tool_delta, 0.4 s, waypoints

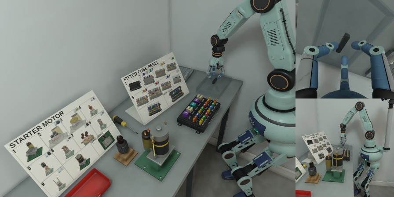R 388 686 1095, 1 100 0, -79 1 61, 36, tips 0 -26 146, 23 13 146, -23 13 146. Base. Camera 774, -6 60 79, 100 10 0

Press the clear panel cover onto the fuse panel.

R499501522500500500501t500500500i500500500m500500500 B500500500
